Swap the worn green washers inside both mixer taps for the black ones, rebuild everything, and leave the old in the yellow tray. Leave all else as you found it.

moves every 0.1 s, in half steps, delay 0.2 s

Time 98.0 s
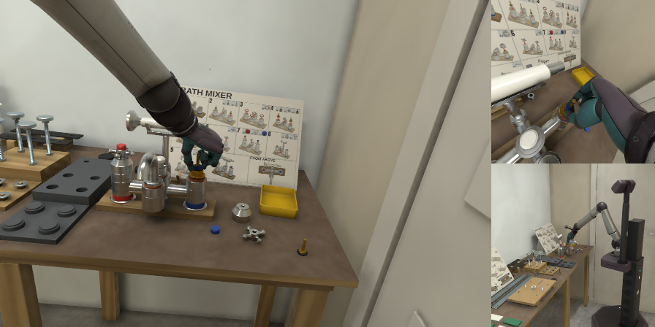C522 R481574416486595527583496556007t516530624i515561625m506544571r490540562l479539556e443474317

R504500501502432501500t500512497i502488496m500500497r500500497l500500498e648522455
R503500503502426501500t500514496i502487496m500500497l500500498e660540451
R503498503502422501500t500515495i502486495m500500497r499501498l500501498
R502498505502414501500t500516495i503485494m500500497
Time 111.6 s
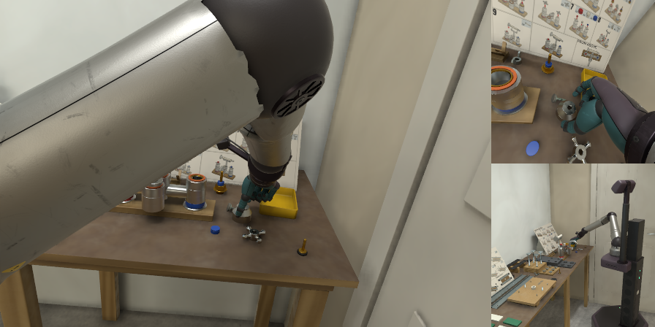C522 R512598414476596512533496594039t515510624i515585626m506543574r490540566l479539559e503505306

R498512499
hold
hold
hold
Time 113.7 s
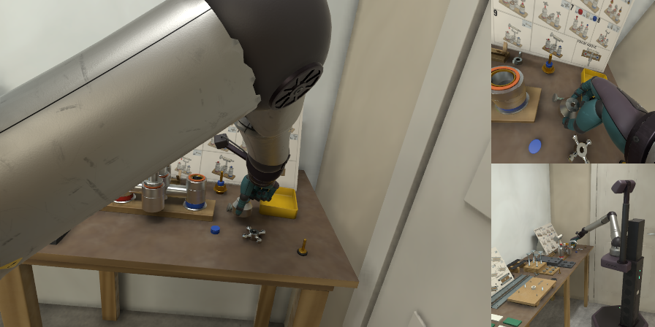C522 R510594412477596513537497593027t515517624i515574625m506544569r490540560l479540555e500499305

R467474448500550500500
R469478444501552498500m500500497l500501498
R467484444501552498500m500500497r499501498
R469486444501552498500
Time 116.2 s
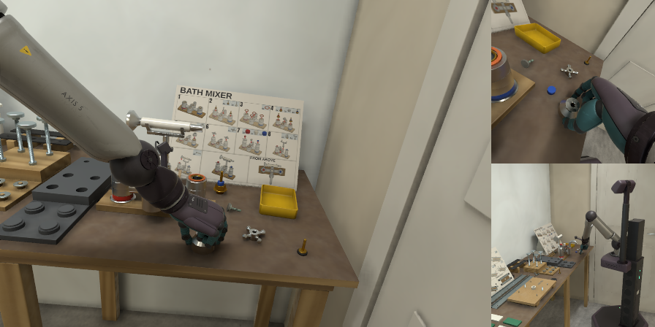C522 R491601381501597526599496510028t515517624i515574625m506545563r490543556l478542551e409489334

R503498497
hold
hold
hold
hold
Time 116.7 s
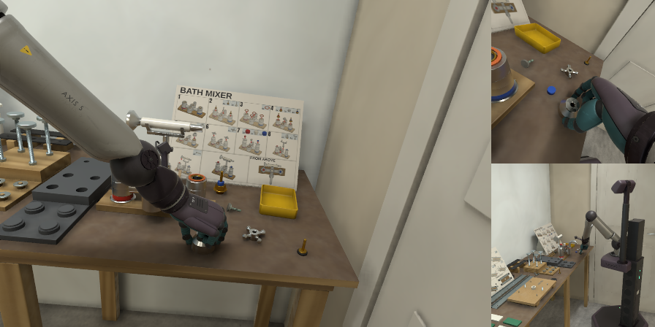C522 R491601381501597526599496510028t515517625i515574625m506545563r490543556l478542551e409489334

R503500499t501508499i501492499
Rt499500500i500499500
Rt500498500i500502500
Rt500496500i500504500
Rt500491500i500510500m500499503r500499502l500499501
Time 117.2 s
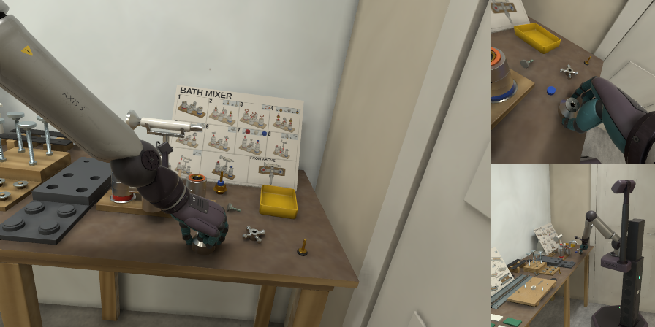C522 R491601381501597526599496510030t515515625i515576625m506545563r490543556l478542551e409489334

Rm500499506r500496503l501498505
Rt500496500m500500506r500499505l500499503
Ri500501500m500500506r500499504l501498504
R501482498t500501500m500500506r500501505l501498503
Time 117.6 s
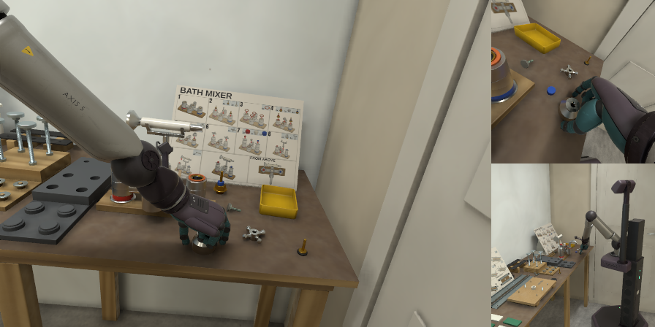C522 R491601381501597526599496510042t515507625i515585626m506544568r490540559l478540554e409489334

R501452498l501499503
R503428510500492500500r500500503
R506420532498476499500r500500502l500500502
R510432561494456498500
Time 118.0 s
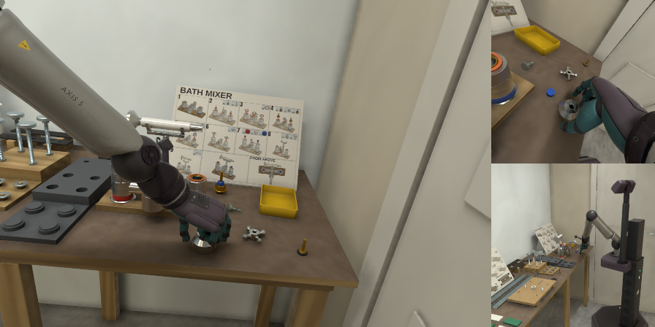C522 R491596381501597526599496511041t515508625i515585626m506544574r490541564l479539558e409487330

R515452588493438495500r500499501
R516468605493426495500
R517474612493422495500
R517476612495422496500e672484482
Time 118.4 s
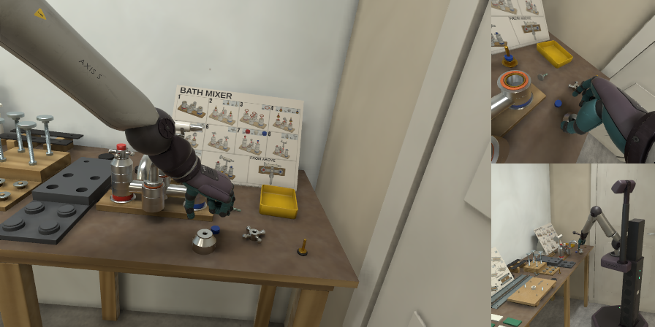C522 R493588393495598521593496538041t515508625i515585626m506544574r490540566l479539559e423479325

R521476614496420494500e672504487
R523480614496418494500e677524493
R529488614496414494500e686546496
R535494610498412495500e689570499
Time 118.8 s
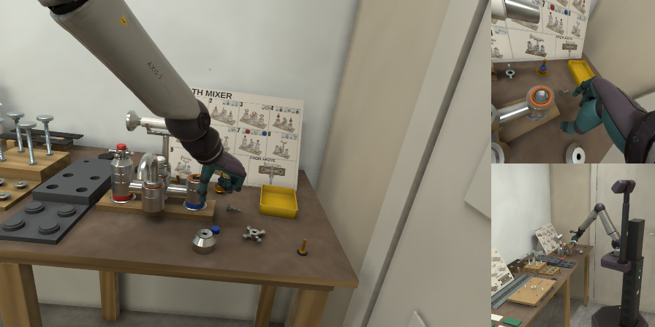C522 R495585410491599514568497573041t515508625i515585626m506544574r490540566l479539559e449478323

R541512582500410494500
R545530548500410494500
R542544508502418494500
R536550483502430494500
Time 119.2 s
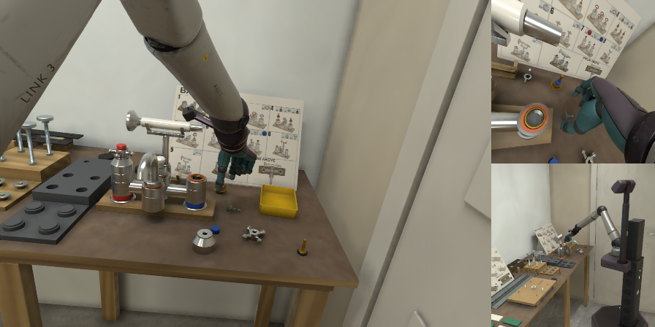C522 R501586425490599505527498596041t515508625i515585626m506544574r490540566l479539559e477489323

R524542475503450497500
hold
hold
hold
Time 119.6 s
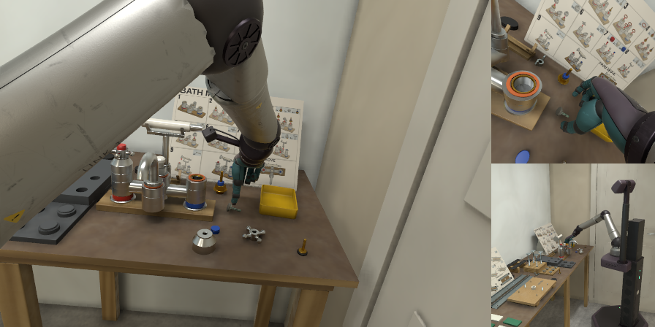C522 R506593422491600503496496600041t515508625i515585626m506544574r490540566l479539559e493500319

hold
hold
R499500497
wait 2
R497500497
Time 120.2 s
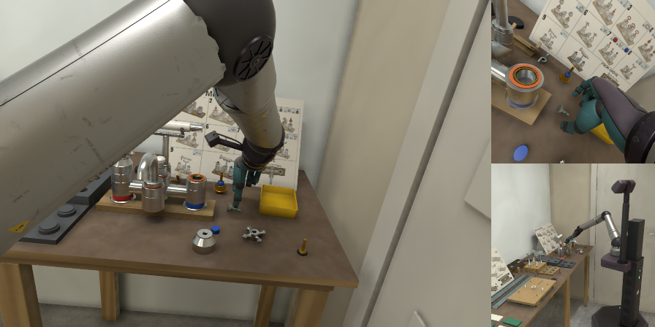C522 R506594422491600503494496600041t515508625i515585626m506544574r490540566l479539559e494501318

hold
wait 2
R498510499i500498500
R497520501t500510500i500488500
R497532501
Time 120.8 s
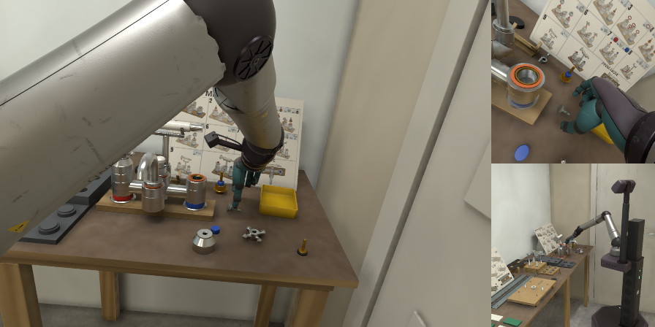C522 R505594422491600503494496600041t515508625i515585626m506544574r490540566l479539559e494501318

R497534501t500510500i500488500
R500532500t500509500i500488500
R498528499t500509500i500494500
R499522497t500510500i500494500
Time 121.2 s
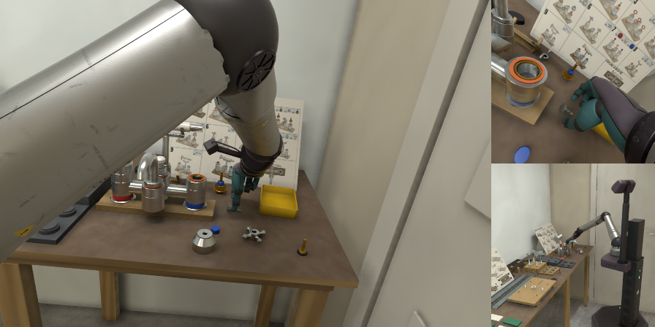C522 R505599422491600503494496600022t515520625i515569626m506544574r490540566l479539559e495504320

R498516499t500504499i500493499
Rt500504500i500497500
Rt500505499i500495499
Rt500502500i500502500
